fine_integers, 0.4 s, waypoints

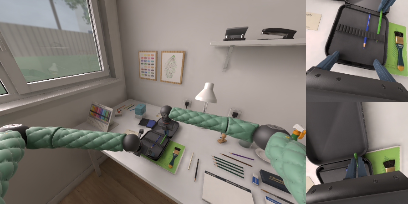R 805 1 60, 9 -4 -99, -38 -92 1, 7. L 639 132 51, 52 -22 -83, -38 -92 0, 104. Base. Camera 153 14 641, 89 13 -43, 14 -99 0
80519,114,5978,30524,-6074,1559,681,63922,13225,5095,28399,-5663,8779,10354,0,0,0

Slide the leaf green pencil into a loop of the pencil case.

78473,993,5905,30531,-6062,1483,0,64029,13207,4067,28460,-5679,8596,10356,-11,-1,1
